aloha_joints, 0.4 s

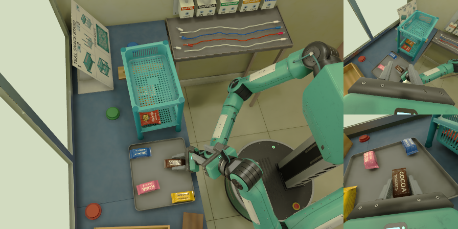R joints 34 15 -61 86 -16 -73 -105, 689 -73 29, 80 -17 -57, -21 -98 0, 45. L joints 60 16 -29 106 -118 94 -6, 633 25 444, 39 -64 -66, -89 -46 -9, 45. Torso joints 763. Base. Camera 832 318 1433, -12 -42 -90, -98 22 3
[1.048, 0.274, -0.507, 1.846, -2.065, 1.641, -0.101, 0.41, 0.598, 0.258, -1.059, 1.497, -0.282, -1.271, -1.828, 0.41, 0.763, 0.000, 0.000, 0.000]

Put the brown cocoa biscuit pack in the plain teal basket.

[1.047, 0.274, -0.507, 1.847, -2.065, 1.641, -0.101, 0.41, 0.601, 0.261, -1.054, 1.509, -0.273, -1.279, -1.836, 0.32, 0.763, 0.000, 0.000, 0.000]
